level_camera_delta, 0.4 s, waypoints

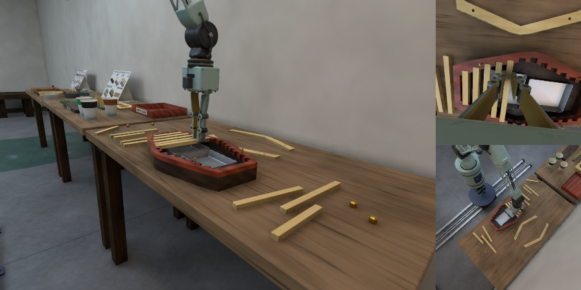R -62 232 901, -1 100 0, 61 0 -79, 17. Camera 307, 1 29 96, 100 -4 0

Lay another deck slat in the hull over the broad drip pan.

R500501500500500499514
